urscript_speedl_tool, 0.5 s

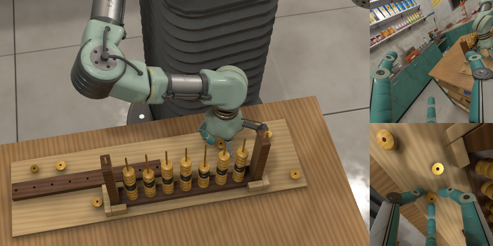R 94 1169 672, 0 100 0, -76 0 -65, 34, tips 0 -25 146, 22 13 146, -22 13 146. L 510 873 780, -49 7 -87, -87 4 49, 142, tips 0 82 147, 71 -41 147, -71 -41 147. Camera 2013, 0 85 53, 100 0 0

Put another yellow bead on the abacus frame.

speedl(in_tool([0.000, 0.000, 0.000, 0.00, 0.00, 0.01]), a=5) # right
rq_move(214) # right
set_thumb([0.000, 0.014, 0.000]) # right
set_index([-0.010, -0.006, 0.000]) # right
set_middle([0.012, -0.006, 0.000]) # right
speedl(in_tool([0.000, 0.000, -0.001, 0.00, 0.00, 0.00]), a=5) # left
rq_move(0) # left
set_thumb([0.000, 0.000, 0.000]) # left
set_index([0.000, 0.000, 0.000]) # left
set_middle([0.000, 0.000, 0.000]) # left
